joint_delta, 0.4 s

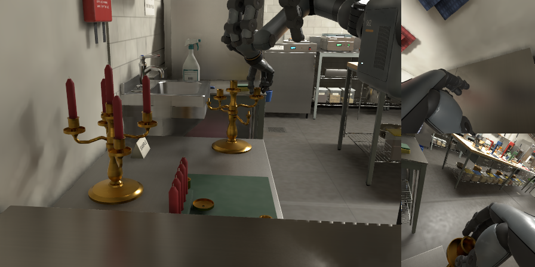R joints 86 88 -99 130 93 -105 -160, 407 -371 1027, 10 -15 -98, -77 -64 2, 34, tips 17 21 123, 26 72 125, 6 72 125, -13 41 66. L joints -6 85 36 121 68 -99 54, 460 489 1262, 0 0 -100, -82 -58 0, 96, tips 17 13 122, 29 -106 123, 6 -107 125, -18 -107 121. Torso joints 726. Base. Camera 510 1035 1280, 8 -95 -30, -100 -8 1

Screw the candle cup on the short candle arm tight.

R500502499506493501498496t500502500i500496500m500497500r500500500 L500499501501500500500500 B500500500
